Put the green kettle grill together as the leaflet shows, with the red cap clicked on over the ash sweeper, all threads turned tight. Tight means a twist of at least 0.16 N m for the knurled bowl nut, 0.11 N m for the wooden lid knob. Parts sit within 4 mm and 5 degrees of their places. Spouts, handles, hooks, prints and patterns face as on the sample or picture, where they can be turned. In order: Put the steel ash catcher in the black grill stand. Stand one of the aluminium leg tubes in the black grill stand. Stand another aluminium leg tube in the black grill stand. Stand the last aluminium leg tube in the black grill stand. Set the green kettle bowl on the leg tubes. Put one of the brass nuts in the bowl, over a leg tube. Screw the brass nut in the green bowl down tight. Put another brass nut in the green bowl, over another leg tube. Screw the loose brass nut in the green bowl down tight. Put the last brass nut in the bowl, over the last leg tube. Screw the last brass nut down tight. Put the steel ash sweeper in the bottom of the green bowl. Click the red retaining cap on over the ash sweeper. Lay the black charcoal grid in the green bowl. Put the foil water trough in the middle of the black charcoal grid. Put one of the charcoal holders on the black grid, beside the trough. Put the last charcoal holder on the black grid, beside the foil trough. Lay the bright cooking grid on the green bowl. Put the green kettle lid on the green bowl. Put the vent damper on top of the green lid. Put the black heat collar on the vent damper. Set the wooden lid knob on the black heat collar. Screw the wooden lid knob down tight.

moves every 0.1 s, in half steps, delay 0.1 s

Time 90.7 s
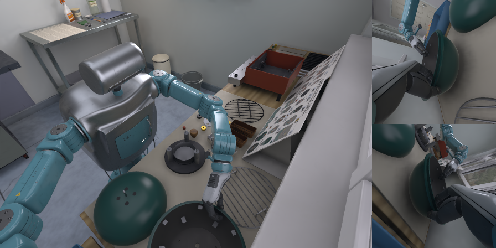C542 R481650264545587481561485577000t516541623i524554625m506556625e388613292 L520651314528587459562516577000t516460625i523446625m509445626e522627420

R505442569498508500500 L521440557500508498500
R508440588500512500500 L529438571500510498500
R508442599500514500500 L533442581502512500500
R507446605500514500500e471464507 L533446583502514500500
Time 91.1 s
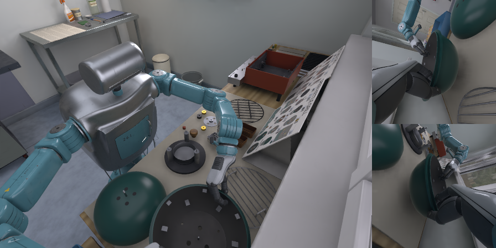C542 R482639278544587478567485573000t516541623i524554625m506556625e380608293 L525639325526586457567516573000t515460624i523446625m503445626e528622431

R508452607500516500500e481456508 L535450582502514500500
R508452607500516502500 L535450582500516500500
R508452607500516502500 L535452582500516500500
R510454606500516500500 L535454580502514500500
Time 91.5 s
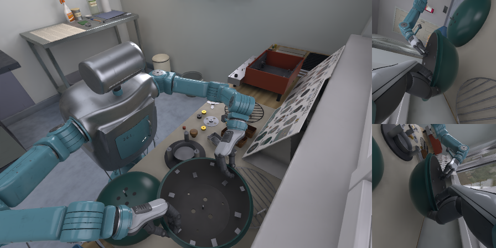C542 R484629300541587473574485565000t516541623i524554625m506556625e378599295 L532629342521587454575516564000t515460624i523446625m503445626e532620442

R509456605498516500500 L534454578502514500500
R509454603498514500500e531440520 L532454579500514500500
R510456598500512502500e536436525 L530456577500512500500
R511460592500512502500e539438526 L529458571502510498500e505478540
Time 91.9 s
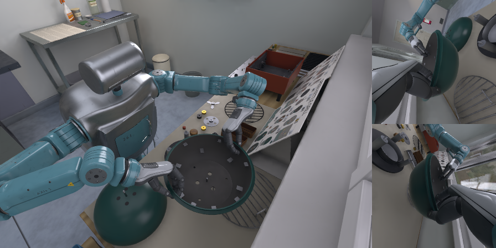C542 R486621319539587469580485558000t516541623i524554625m506556625e381591297 L538621356516587453581516557000t515460624i523446625m503445626e534618448

R510464580500510500500e539446528 L525462564502508498500e504478534
R509468568500508500500 L519468555500506500500e502482528
R507478550 L516476542
R504484534498504502500e523484511 L511482528502502500500
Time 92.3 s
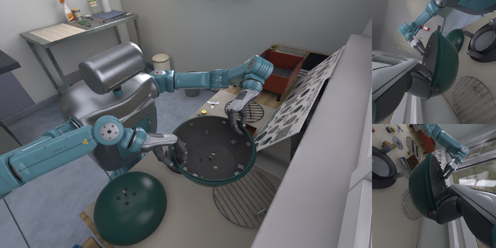C542 R489614337536587467584485552000t516541623i524554625m506556625e390578303 L543614371512587452585516551000t515460624i523446625m503445626e535614456

R502490516 Lt502474488
Rt501521491
L500496502500498498500
R498498500500500500500
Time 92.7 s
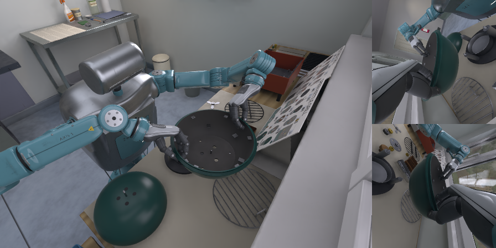C542 R489612340535587466585485551000t516541623i524554625m506556625e392578304 L544612373512587452585516550000t514460624i523446625m503445626e535614457

hold
hold
B498501497
B493507487
